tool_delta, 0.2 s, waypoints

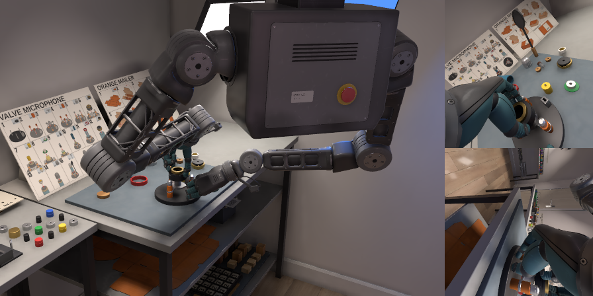R -73 701 1370, -58 62 52, -68 -2 -73, 5, tips 14 33 124, 15 61 126, 6 44 74, -10 40 66. L -123 638 1418, -1 100 0, 73 1 -68, 49, tips 15 -14 124, 24 -78 125, 6 -79 125, -10 -40 60. Base. Camera 738, 1 37 93, 100 -3 0

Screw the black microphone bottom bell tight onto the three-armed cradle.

R512498507501503499506t506498501i500508501m500500499r500500500 L498501502499500555485t500482497i499509499m500510498r500499498
